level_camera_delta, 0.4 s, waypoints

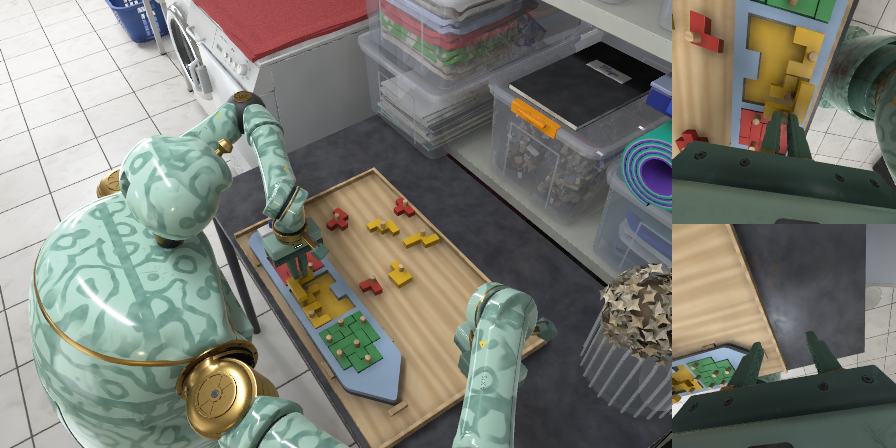R 178 849 400, -1 100 0, 46 0 -89, 60. L -145 921 704, 0 100 -1, -86 -1 -52, 10. Base. Camera 1014, -5 74 67, 100 7 0

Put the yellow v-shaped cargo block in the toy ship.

R500500501500499499500 L501510499500500500490 B500500500
